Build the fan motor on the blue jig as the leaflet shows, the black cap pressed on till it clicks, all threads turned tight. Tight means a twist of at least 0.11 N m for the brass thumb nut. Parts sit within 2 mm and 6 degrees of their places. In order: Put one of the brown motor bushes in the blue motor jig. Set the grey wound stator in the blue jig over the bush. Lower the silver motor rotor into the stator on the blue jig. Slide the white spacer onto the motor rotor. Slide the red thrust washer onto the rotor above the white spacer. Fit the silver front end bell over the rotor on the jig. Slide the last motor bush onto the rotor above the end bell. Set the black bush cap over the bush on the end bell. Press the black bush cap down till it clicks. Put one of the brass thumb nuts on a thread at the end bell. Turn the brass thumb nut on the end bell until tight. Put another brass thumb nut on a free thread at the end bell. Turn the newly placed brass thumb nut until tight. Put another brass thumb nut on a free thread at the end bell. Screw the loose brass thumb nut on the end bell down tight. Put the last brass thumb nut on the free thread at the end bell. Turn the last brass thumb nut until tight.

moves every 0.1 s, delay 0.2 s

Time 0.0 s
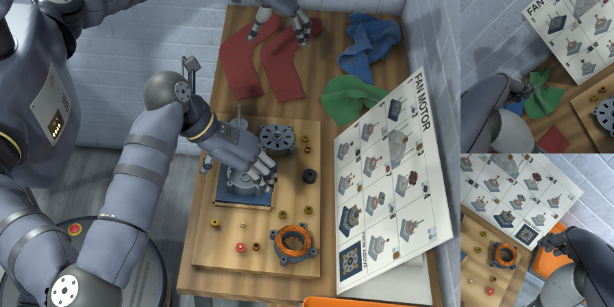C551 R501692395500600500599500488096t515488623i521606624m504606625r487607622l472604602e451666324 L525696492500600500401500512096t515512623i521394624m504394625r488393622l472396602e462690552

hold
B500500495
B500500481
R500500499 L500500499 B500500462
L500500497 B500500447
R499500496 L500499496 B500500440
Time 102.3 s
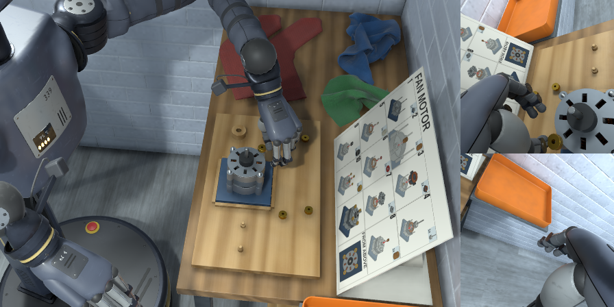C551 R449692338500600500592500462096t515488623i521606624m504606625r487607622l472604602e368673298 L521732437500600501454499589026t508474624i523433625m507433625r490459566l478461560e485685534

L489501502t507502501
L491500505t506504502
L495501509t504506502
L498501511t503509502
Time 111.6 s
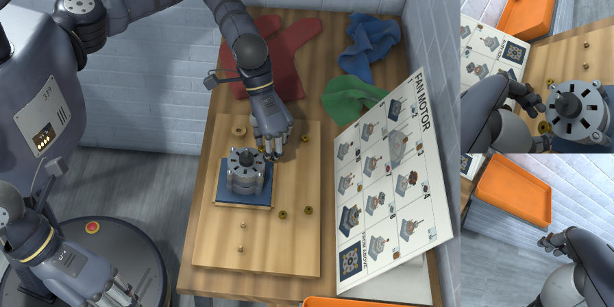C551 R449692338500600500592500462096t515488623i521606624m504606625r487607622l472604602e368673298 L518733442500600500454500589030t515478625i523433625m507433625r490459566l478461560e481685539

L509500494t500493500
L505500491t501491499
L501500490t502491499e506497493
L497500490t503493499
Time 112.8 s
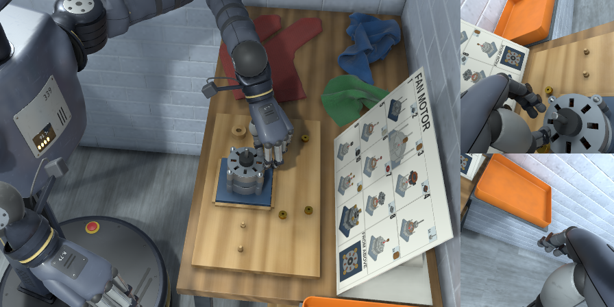C551 R449692337500600500592500461096t515488623i521606624m504606625r487607622l472604602e368673298 L516733437500600500455500589019t518467623i523433625m507433625r490459566l478461560e484685536

L507501511t495511502
L510501509t492513502
L513501506t489512501
L515501502t488508501
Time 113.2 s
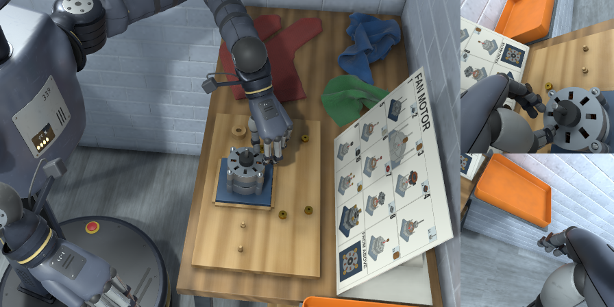C551 R448692337500600500592500461096t515488623i521606624m504606625r487607622l472604602e368673298 L517733440500600500455500589023t524470624i523433625m507433625r490459566l478461560e482685538

L513501497t487499499
L506500492t493496499
L501499490t501493499
L497499491t505494500
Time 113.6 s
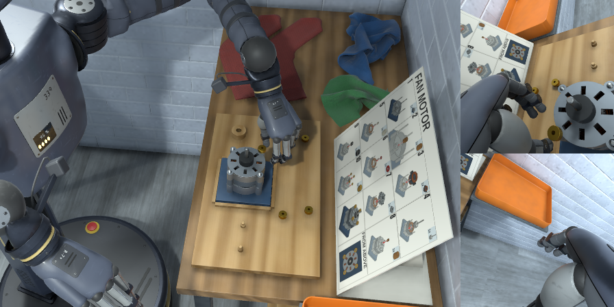C551 R449692338500600500592500462096t515488623i521606624m504606625r487607622l472604602e368673298 L522733439500600501454499589033t510481625i523433625m507433625r490459566l478461560e484685536

L494499494t506494500
L491500496t506496500
L489501497t507498500
L487500500t510499501
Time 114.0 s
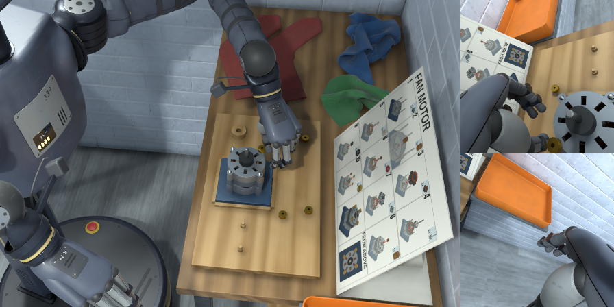C551 R449692338500600500592500462096t515488623i521606624m504606625r487607622l472604602e368673298 L521733437501600501454500589025t508473624i523433625m507433625r490459566l478461560e485685534

L487500503t513501501
L489500505t516504502
L491500508t517508503
L495499511t515513503
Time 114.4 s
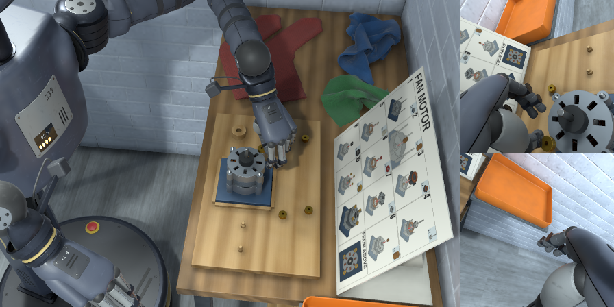C551 R449692337499600500592500461096t515488623i521606624m504606625r487607622l472604602e368673298 L518733437501600500455500589015t510463621i523433625m507433625r490459566l478461560e484685536

L499502514t509517504
L500503514t504520504
L500502511t500517503
L499500506t493504500
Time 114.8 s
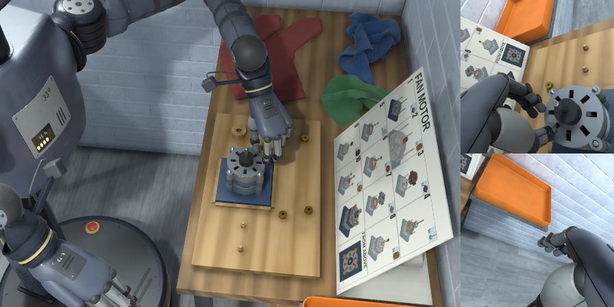C551 R448692338500600500592500461096t515488623i521606624m504606625r487607622l472604602e368673298 L517733442500600501455500589028t526475625i523433625m507433625r490459566l478461560e481685539

Lt490495499
L499500500t491493499
Lt495494499
hold
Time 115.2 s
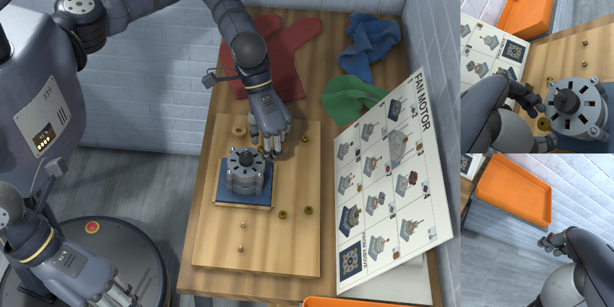C551 R449692338500600500592500462096t515488623i521606624m504606625r487607622l472604602e368673298 L517733443500600501454500589029t517477625i523433625m507433625r490459566l478461560e480685541

L500500501
Lt499496500i500503500m500503500
L499498500t500493499i500504499m500503499r500500499l501500499
L498496501499500500500t500497500i500503500m500503500r500501500l501500500
Lt501493498i500504499m500504499r500500499l501500499
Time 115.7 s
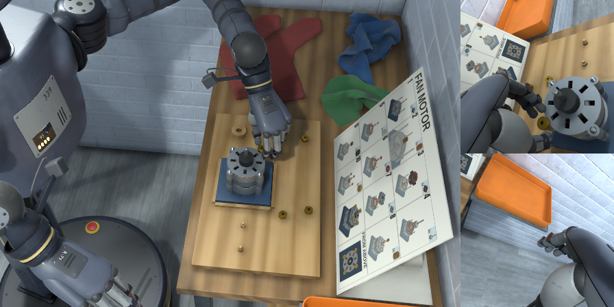C551 R449692338500600500592500462096t515488623i521606624m504606625r487607622l472604602e368673298 L517733444500600501454500589023t515472624i523434625m507434625r490459566l478461560e480685541

Lt501485495i499507498m499507497r500500497l500500498
Lt500501500i500499500m500499500r500499500l500500501
Lt499505501i501502501m500502501r500500501l500500501
Lt500506502i501496501
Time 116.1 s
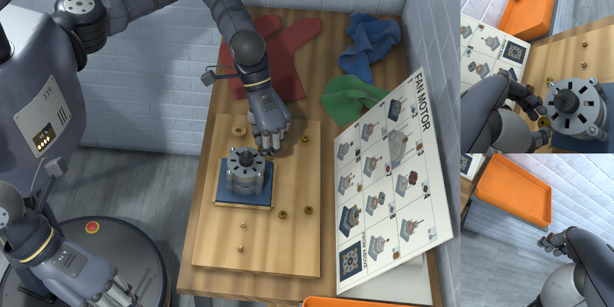C551 R449692338500600500592500462096t515488623i521606624m504606625r487607622l472604602e368673298 L516732444500600500454500589010t515465623i523440624m506440623r490460564l479461558e479684541

Lm500503501
Lm500504500
Lm500505500
Lm500505500
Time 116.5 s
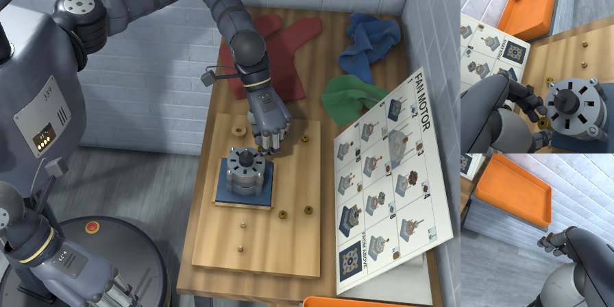C551 R449692338500600500592500462096t515488623i521606624m504606625r487607622l472604602e368673298 L516732444500600500454500589018t515471625i524436625m506441625r490460566l479461559e479684541

Lt501487497i499505499m500505498r500500499l500500499
Lt502476492i498511497m499509494r500500497l500500497
Lt503468486i498515495m499514491l501500497
Lt503478491i499508497m499511494r500500497
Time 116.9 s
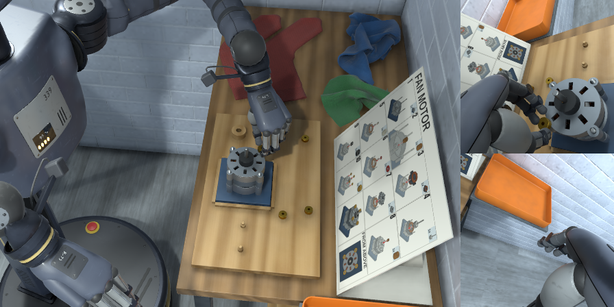C551 R449692338500600500592500462096t515488623i521606624m504606625r487607622l472604602e368673298 L516732444500600500454500589012t515468624i523438625m506444626r490460566l479461559e479684541

Lt502484494r500500497l501499498
Lt502483493l501499498
Lt502482492i499505498r500500497l500500498
Li499506498m499511494r500500497l500500498
